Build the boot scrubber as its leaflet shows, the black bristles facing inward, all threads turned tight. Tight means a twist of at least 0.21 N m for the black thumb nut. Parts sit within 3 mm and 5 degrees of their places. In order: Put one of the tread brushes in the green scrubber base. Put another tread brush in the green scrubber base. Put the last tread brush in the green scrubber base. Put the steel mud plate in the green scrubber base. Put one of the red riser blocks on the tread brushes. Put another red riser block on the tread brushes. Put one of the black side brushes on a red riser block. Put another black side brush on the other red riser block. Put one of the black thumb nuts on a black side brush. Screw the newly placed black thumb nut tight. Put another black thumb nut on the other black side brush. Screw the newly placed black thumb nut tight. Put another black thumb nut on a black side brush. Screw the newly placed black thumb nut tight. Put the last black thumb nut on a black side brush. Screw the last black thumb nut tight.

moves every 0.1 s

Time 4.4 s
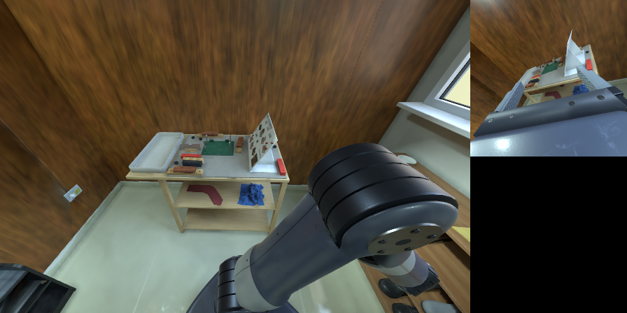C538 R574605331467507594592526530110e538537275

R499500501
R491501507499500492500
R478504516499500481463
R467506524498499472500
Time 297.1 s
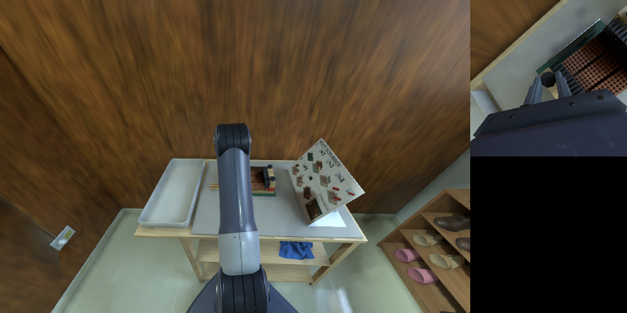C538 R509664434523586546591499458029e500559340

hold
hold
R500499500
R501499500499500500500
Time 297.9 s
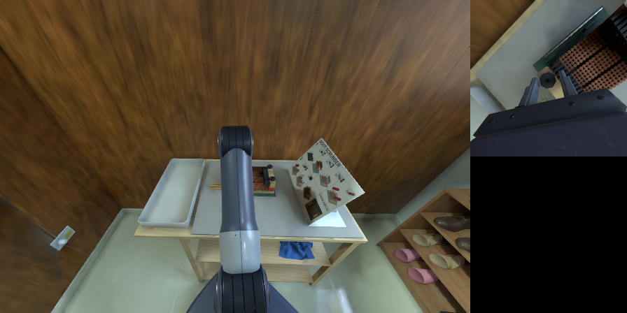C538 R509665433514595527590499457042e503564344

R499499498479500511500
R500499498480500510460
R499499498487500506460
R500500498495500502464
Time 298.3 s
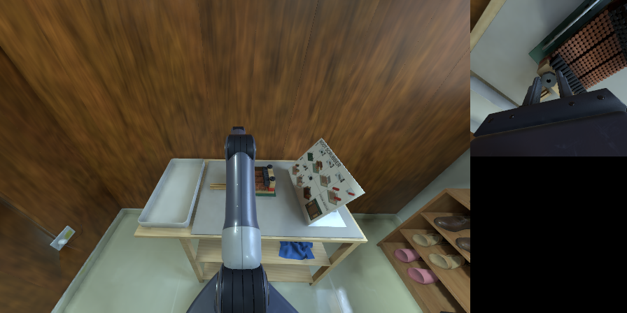C538 R508665433500600500591500458030e506575352

hold
hold
hold
R500499498500523501500
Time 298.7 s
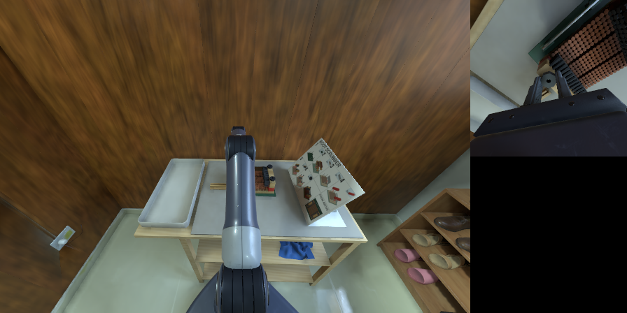C538 R508665433500600500589500454029e506576353

R500499498500546501500
R499499498500554501500
R499499498500555501500
R499499498500555501500
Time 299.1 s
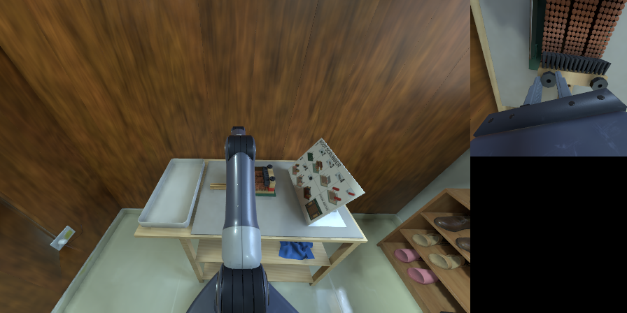C538 R508665433501600500528500404029e506576353

R499499498500555501500
R499499498501554501500
R499499499501554502500
R499499499501556502500
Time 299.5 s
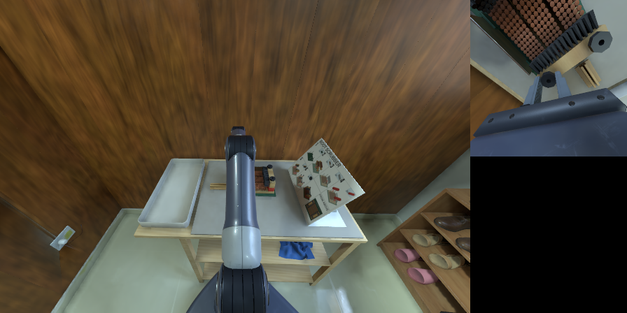C538 R508665433501600499458500409029e506576353

R499499499501555501500
R499499499501555501500
R499499499501555501500
R500499499501554501500
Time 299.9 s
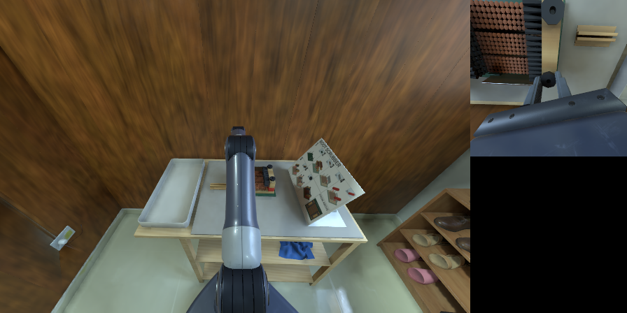C538 R508665432501600499402500480029e506576353

R500499499501554501500
R500499499501555501500
R500499499501555501500
R500499499501555501500
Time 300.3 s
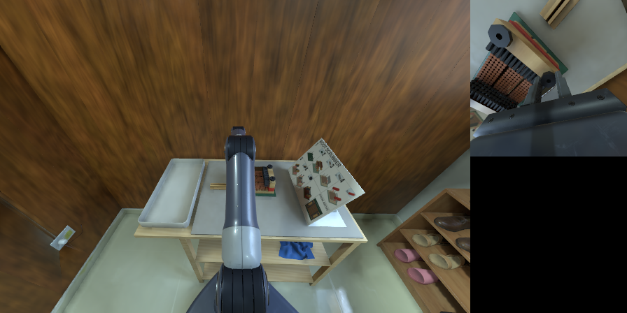C538 R508665432501600499419501559029e506576353

R500499499501554501500
R500499499501554501500
R500499499501555501500
R500499499501556501500
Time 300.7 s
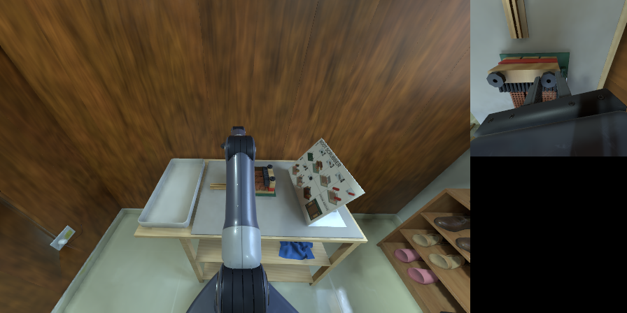C538 R508665433501600499487501599029e506576353

R500499499501556501500
R500499499502555501500
R500499499502555501500
R500499498501555501500
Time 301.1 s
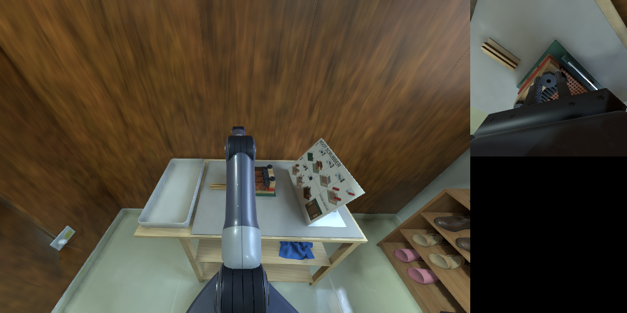C538 R508665433500600500565500576029e506576353

R500499498501553500500
R500499498501542500500
R500499498501524500513
R500499498500491500500
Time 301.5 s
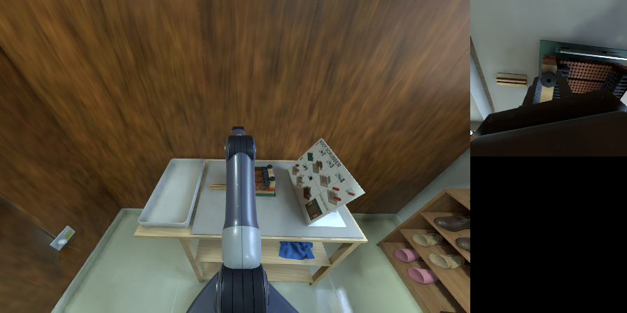C538 R508665433500600500594500535032e506576353

R500499499500460500500
R500499499501447500500
R500499499501444500500
R501499499501445499500
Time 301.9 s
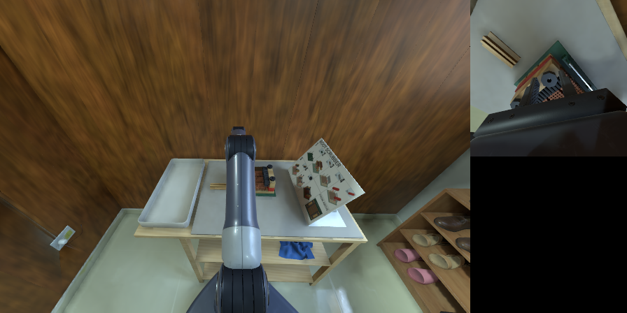C538 R508665433500600500540500592042e507576353

R501499499500445499500
R500499499500444499500
R500499500500445500500
R500499499500444500500
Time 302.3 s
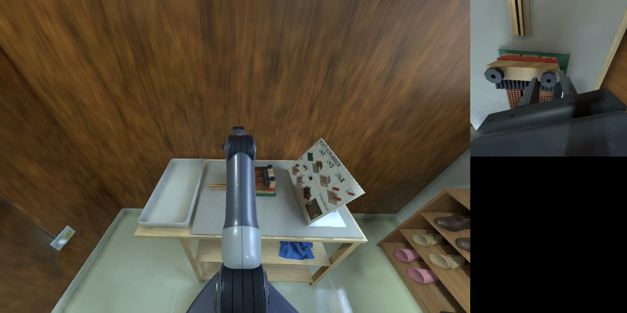C538 R508665433500600500458500591042e507576353

R500499499500445499500
R500499499500444499500
R500499499500445500500
R500500499500445500500
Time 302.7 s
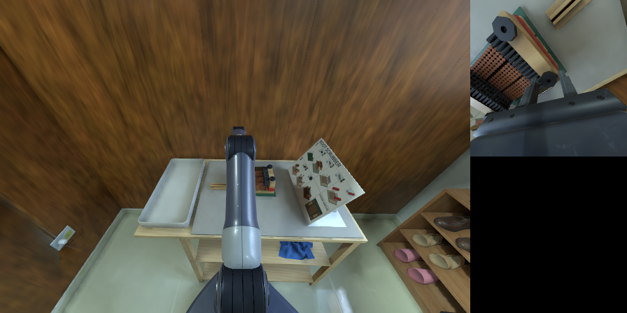C538 R508665433500600500405500530042e507576353

R500499499500445499500
R500499499500444499500
R500499499500445500500
R500499499500444500500
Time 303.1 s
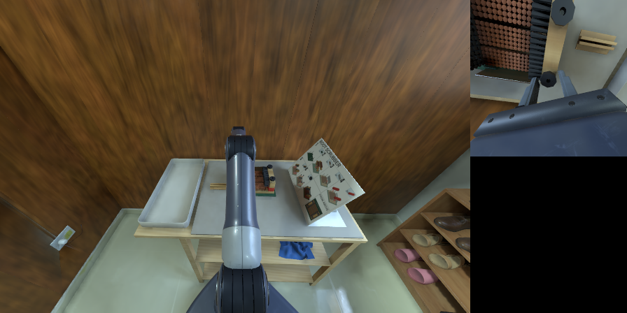C538 R508665433500600500409500458042e507576353

R500499499501445499500
R500499499501445499500
R500499499500444499500
R500499499500444499500
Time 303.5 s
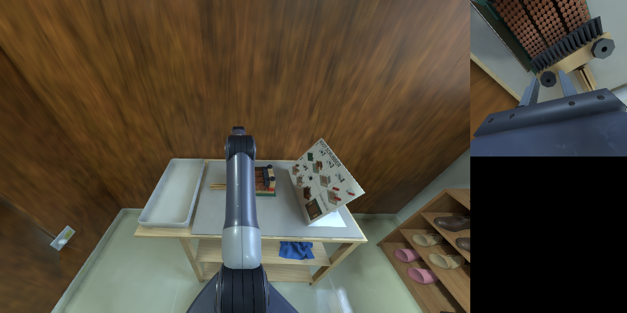C538 R508665433500600500479500402042e506576353

R500500499500444500500
R500499499500444500500
R500499499500445499500
R500499499501444499500
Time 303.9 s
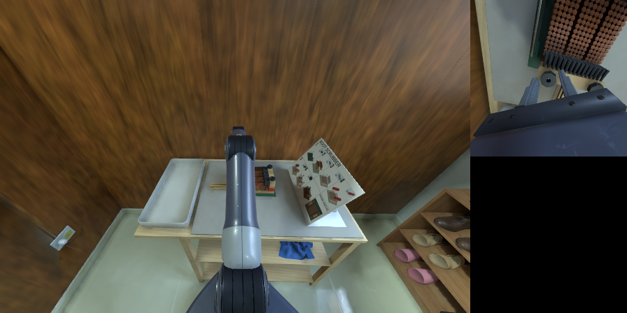C538 R508665433500600500559500419042e506576353

R500499499500446500500
R501499499500458500500
R500499499500472500500
R500499499501485500500
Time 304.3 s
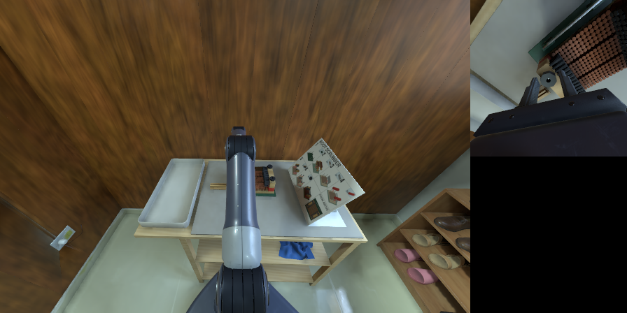C538 R508665433500600500592500460042e507576353

hold
R500499499500499500500
R500499499500500500460
R500499499500500500460
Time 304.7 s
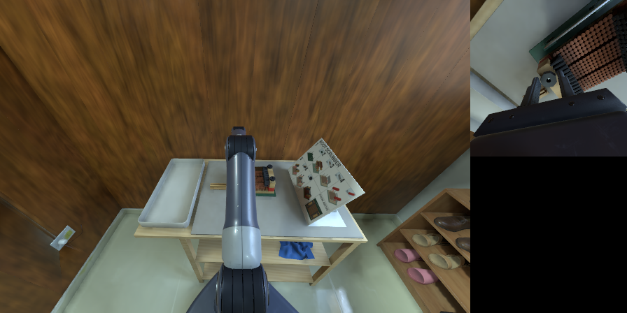C538 R508665433500600500594500465032e507576353

R500499499500500500464
hold
hold
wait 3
R500499499500524500500
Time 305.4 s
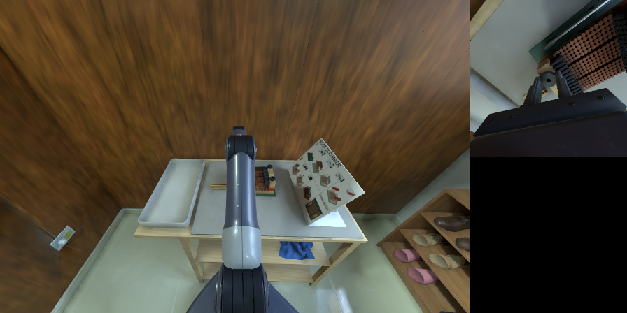C538 R508665433500600500594500465029e507576353

R500499499500547500500
R500499499500554500500
R500499499500555501500
R500499499500556501500
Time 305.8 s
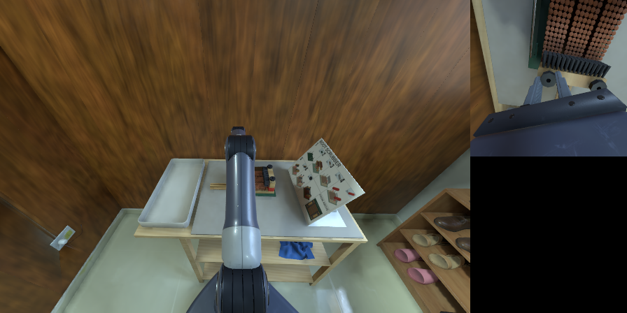C538 R508665433500600500534500406029e506576353

R500499499500555501500
R500499499500556501500
R500499499500556501500
R500499498501555501500
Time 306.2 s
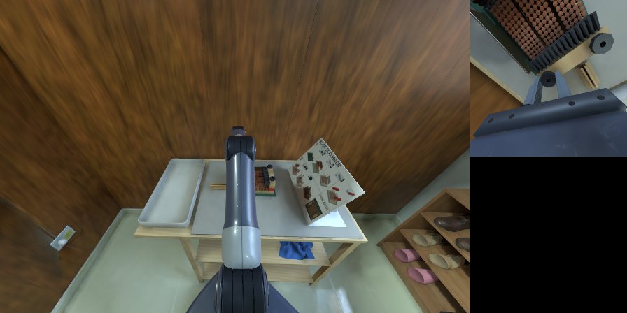C538 R508665433501600499462500408029e506576353

R500499498501555501500
R500499498501556502500
R500499498501556501500
R500499498500556501500
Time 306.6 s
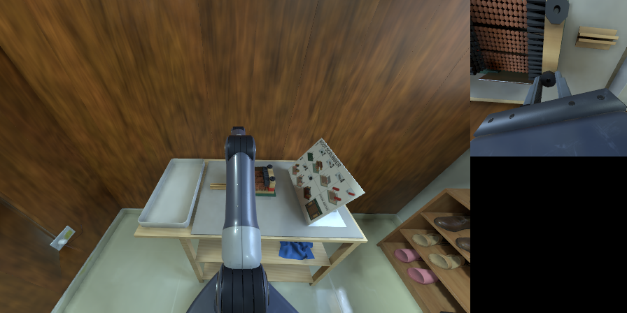C538 R508665433501600500403501475029e506576353

R500499498500557501500
R500499498500556501500
R500499498500555501500
R500499498501555502500
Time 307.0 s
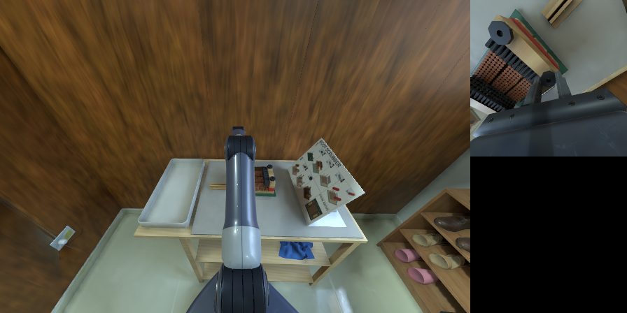C538 R508665433501600500417501556029e506576353

R500500498501556502500
R500499498501555502500
R499499498501555501500
R499499498501555501500
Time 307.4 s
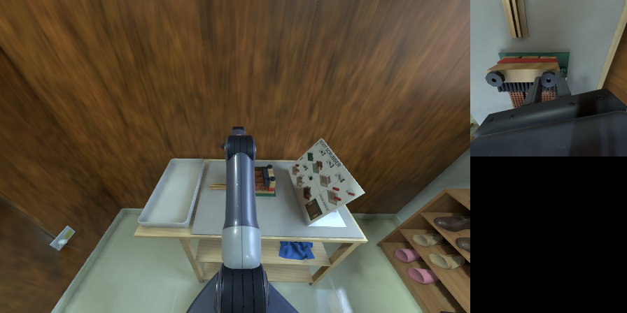C538 R508665433501600499486501599029e506576353

R499499499501556502500
R500499499501555502500
R500499499501555501500
R500500499501556501500
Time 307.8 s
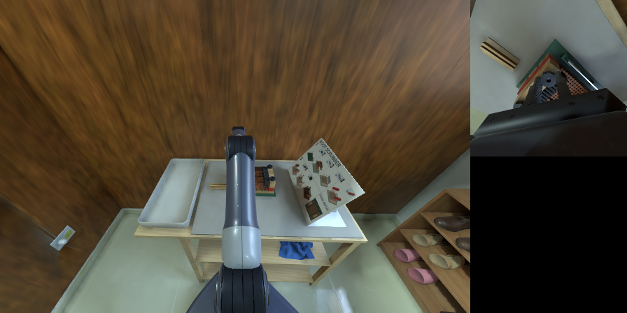C538 R508665433500600499556500583029e506576353

R499499499501553501500
R500499499501542501500
R500499499501526501513
R500499499501492500500
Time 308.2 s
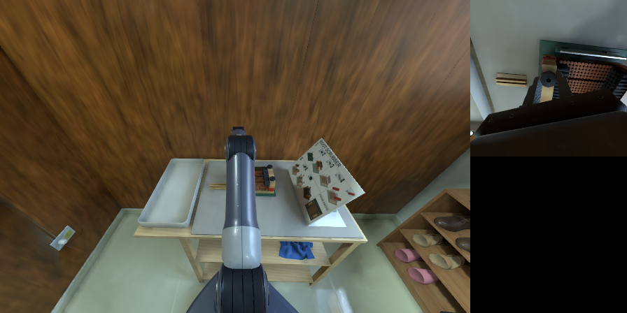C538 R508665433500600500593500537036e507576353

R500499499500461500500
R500499499500447500500
R500500499500445500500
R500499499501445500500
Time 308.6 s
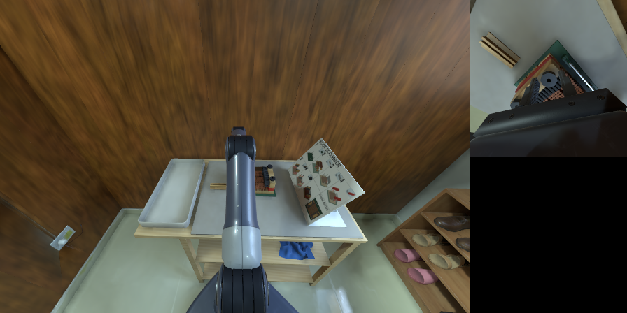C538 R508665433500600500540500592042e507576353

R500499499501444500500
R500499499500445499500
R500499499500444499500
R500499499500445499500
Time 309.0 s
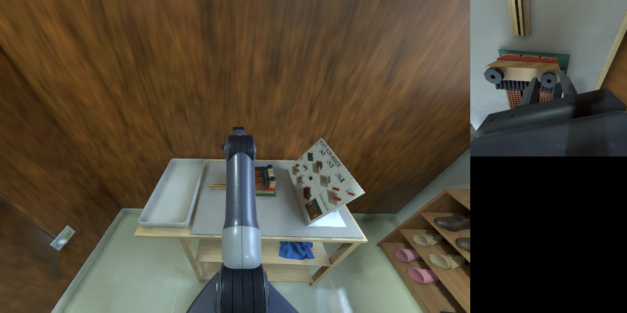C538 R508665432500600500458500591042e507576353

R500499499500446499500
R500499499500445500500
R500499499500445500500
R500499499500445499500
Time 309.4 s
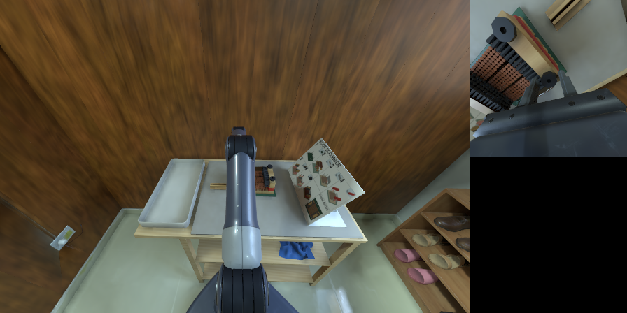C538 R508665432500600500405500531042e507576353

R500499499500445499500
R500499499500444500500
R500500499500445500500
R500500499500444499500
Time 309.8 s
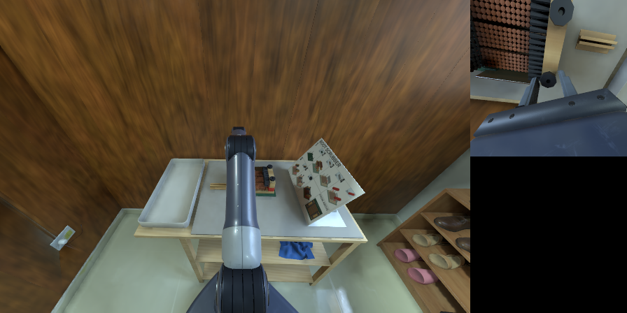C538 R508666432500600500414500449042e507576353

R500499499501444499500
R500499499501445500500
R500499499500444499500
R500499499500444499500
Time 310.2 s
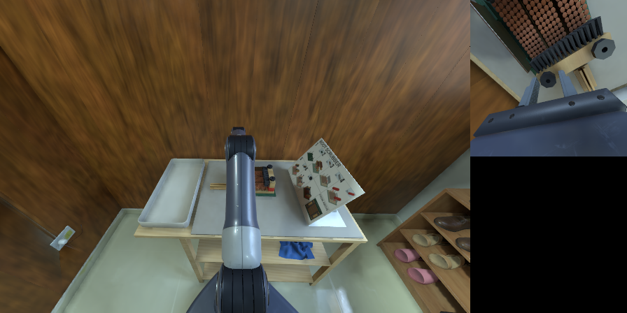C538 R508665432500600500480500402042e506576353

R500499499500445499500
R501499499500445499500
R500499499500444500500
R500499499500444500500
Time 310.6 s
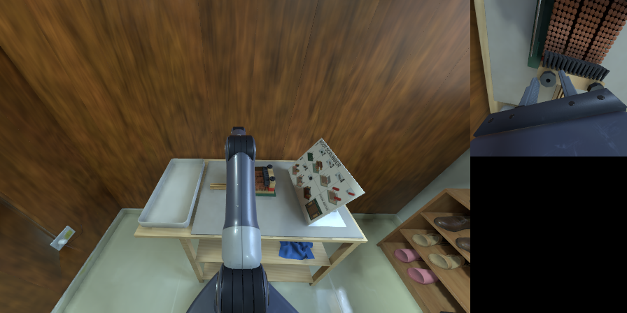C538 R508665432500600500559500419042e507576353

R500499499500446499500
R500499499501458499500
R500499499501472500500
R500499499500486500500
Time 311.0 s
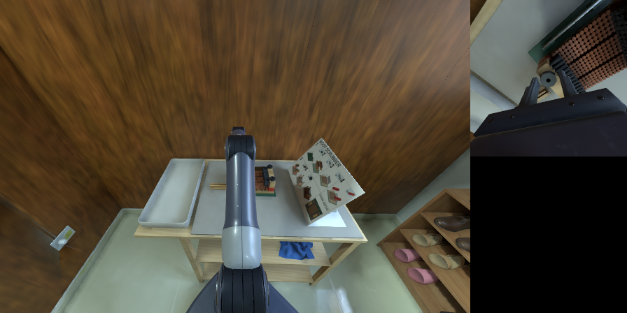C538 R508665433500600500593500463042e506575352

R500499499500495500500
hold
R500499499500500500460
R500500499500501500460
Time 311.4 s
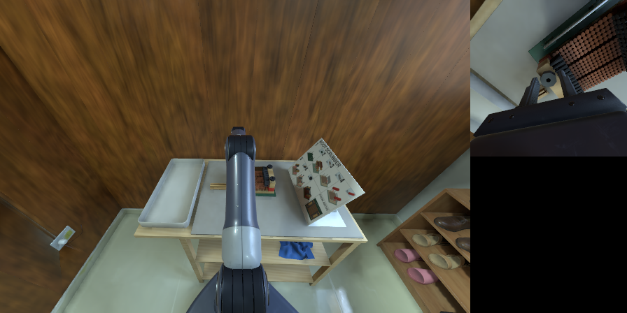C538 R508665432500600500593500464036e506576353

R500499499500501500460
R500499499
hold
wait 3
R500499499500523500500
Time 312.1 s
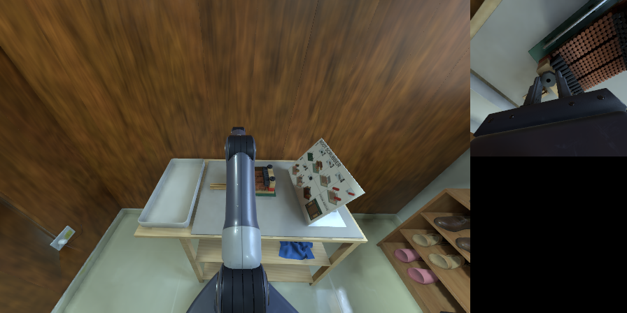C538 R508666432500600500593500464029e506576353

R500499499500546501500
R500499499500555501500
R500499499500555501500
R501499499500555501500
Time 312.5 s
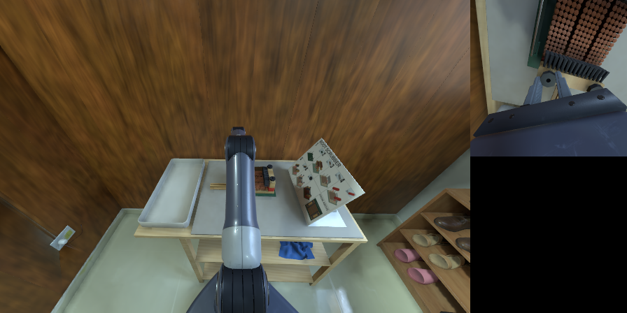C538 R508666433501600500543499410029e506576353

R501499499501555501500
R501499499501556501500
R501499499501557501500
R501499498501556501500
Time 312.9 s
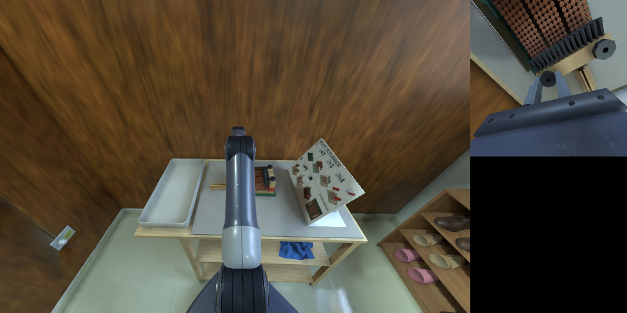C538 R508666433501600499461500408029e506576353

R501499498501555501500
R501499498501556501500
R500499498501555501500
R500499498501556501500
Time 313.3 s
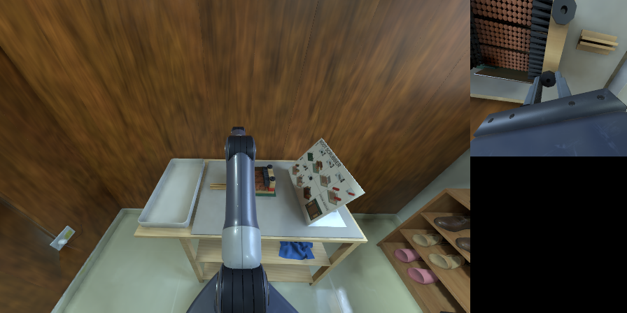C538 R508666433500600500406500467029e506576353

R500499498500555501500
R500499498500556501500
R500499498500555501500
R500499498500555501500
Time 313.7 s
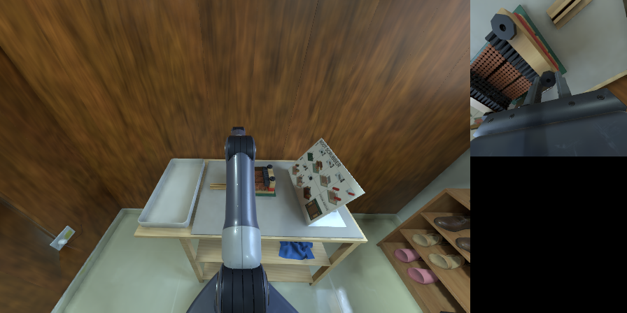C538 R508666433501600500412501548029e506576353

R499499498501555501500
R499499498501555502500
R499499498501554502500
R499499498501556502500
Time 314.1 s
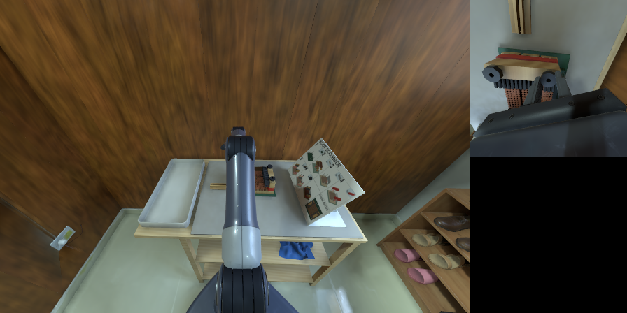C538 R508666433501600500466501594029e506576353

R499499498501556502500
R499499499501555501500
R499499499501556501500
R499499499501555501500
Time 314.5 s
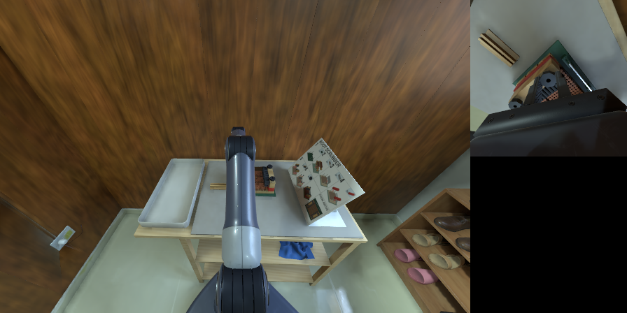C538 R508666433501600499547500588029e506576353

R499499499501553501500
R499499499501543501500
R499499499501524501513
R499499499501491501500
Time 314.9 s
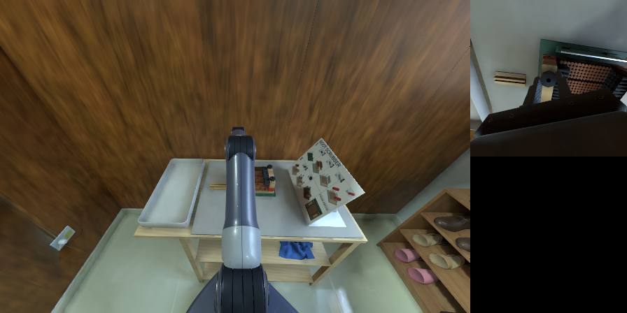C538 R508666432500600499592500538030e506576353

R500499500501461500500
R501499500501447500500
R500499499501444500500
R500499499500445499500
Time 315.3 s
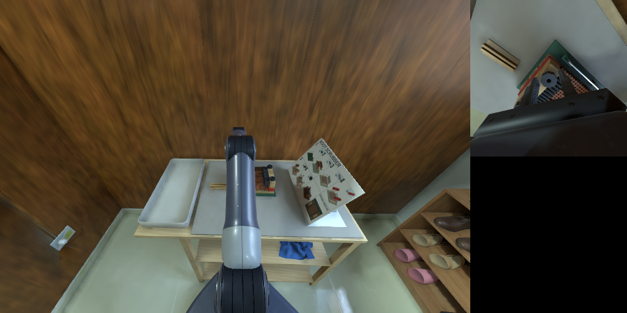C538 R508666433500600500549500587042e507576353

R500499499500444499500
R500500499500444500500
R501499499500446500500
R500499499500444499500
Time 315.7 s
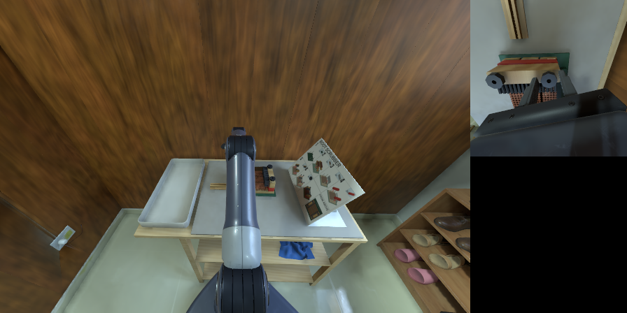C538 R508666433500600500468500595042e507576353

R500499499501444499500
R500499499500444500500
R500499499500446500500
R500499499500444499500
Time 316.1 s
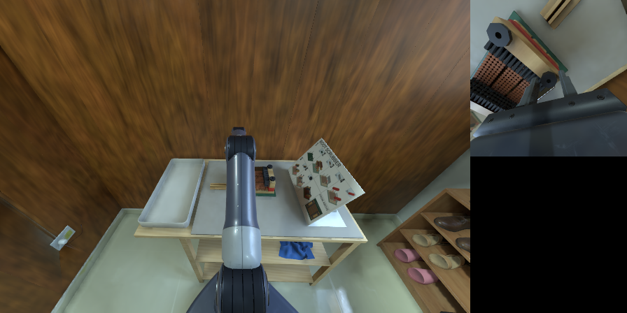C538 R508666433500600500413500549042e507576353

R500499499500444499500
R500499499500444499500
R500499499500446500500
R500499499500444500500
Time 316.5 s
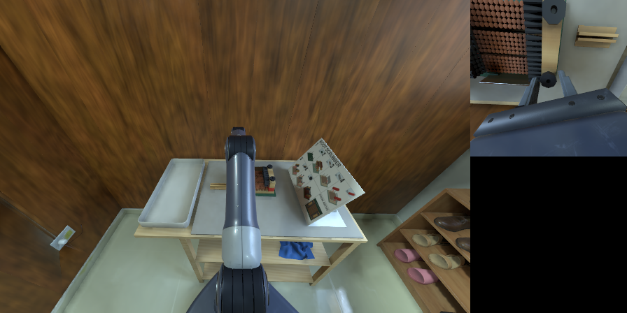C538 R508666433500600500409500459042e506576353

R500500499500444499500
R500499499501444499500
R500499499501445500500
R501499499500445500500
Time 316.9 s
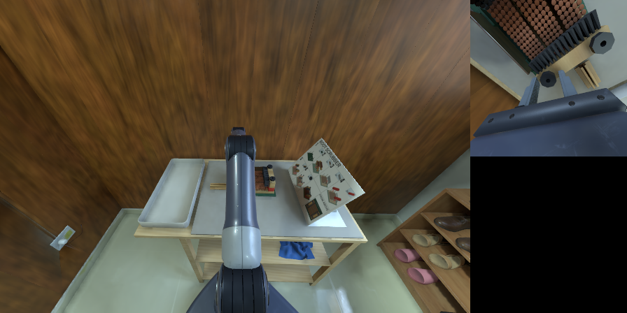C538 R508666433500600500470500405042e507576353

R500499499500444499500
R500499499500445499500
R500499499500445499500
R500499499501445500500
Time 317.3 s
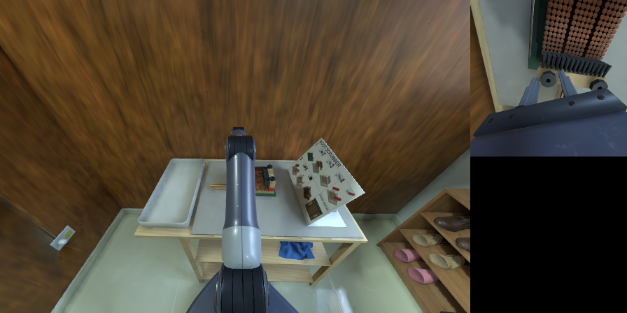C538 R508666433500600500551500414042e506576353

R500499499501447500500
R500499499500458499500
R500499499500471499500
R500499499500485500500
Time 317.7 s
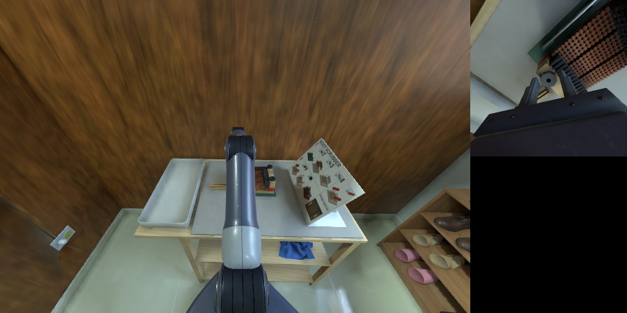C538 R508666433500600500590500457042e506576353

hold
hold
R500499499500500500460
R500499499500500500460
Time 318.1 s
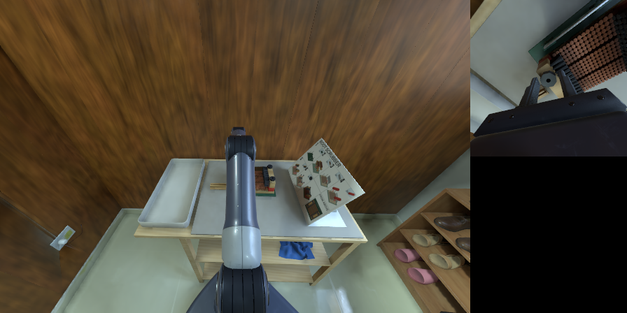C538 R508666433500600500593500465041e507576353

R500499499500500500464
hold
hold
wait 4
R500499499500523500500
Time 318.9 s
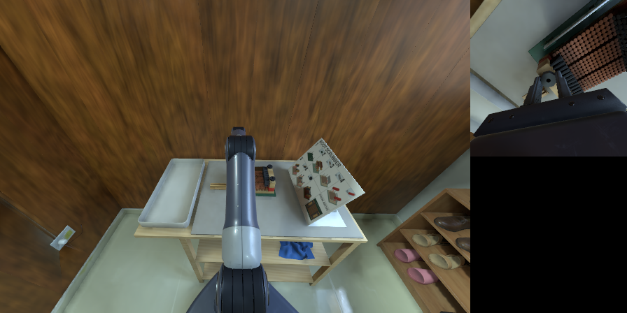C538 R508666433500600500594500465029e507576353

R500500499500546500500
R500500499500554501500
R500500499500555501500
R500500499500556501500
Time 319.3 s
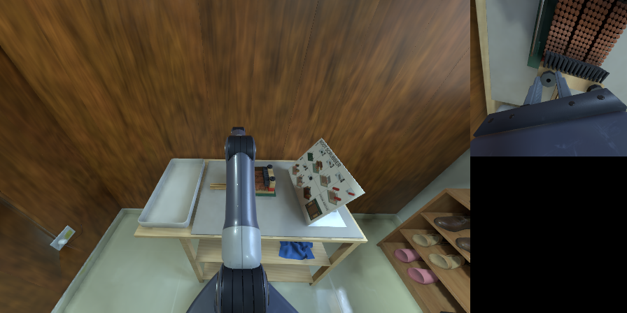C538 R508666433500600500544500410029e506576353

R500500499501555501500
R500500499501555501500
R500500499501557501500
R500500499501555501500
